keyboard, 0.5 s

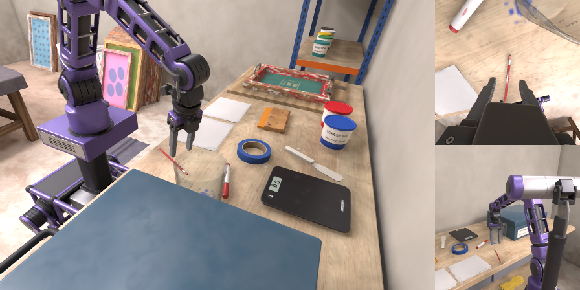R -82 417 576, -14 98 17, -76 1 -65, 44. Camera 493, 3 57 82, 100 -5 0

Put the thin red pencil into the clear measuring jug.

> a2 f51
